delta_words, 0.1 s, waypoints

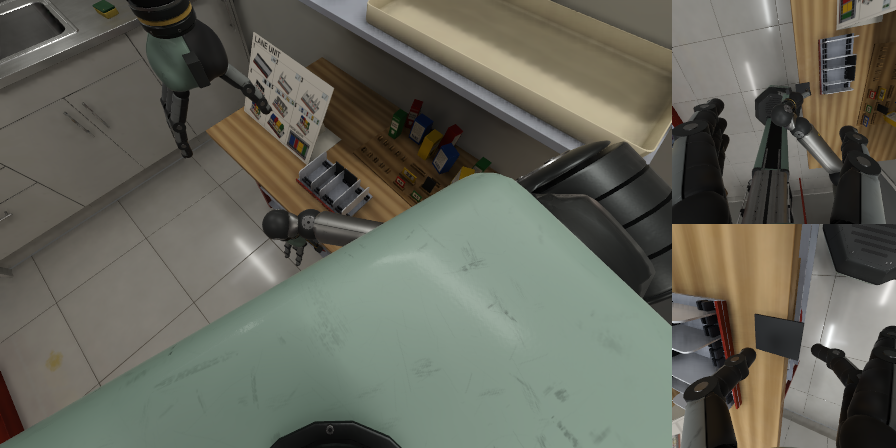R -84 773 306, 24 93 27, -55 36 -76, 64, tips 0 -42 145, 23 102 130, 0 39 146, -23 103 129. L -190 317 328, 0 100 0, 86 0 52, 126, tips 0 76 145, 23 -74 147, 0 -74 147, -23 -74 147. Base. Head -31 66. Camera 820, 0 91 40, 100 0 0

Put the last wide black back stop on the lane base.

R left 6 down 7 near 10 tipaway 10 ccw 4 tipright 6 close 26t500514500i500500500m500485500r500500500 L near 1 tipaway 0 B500500500 E501497
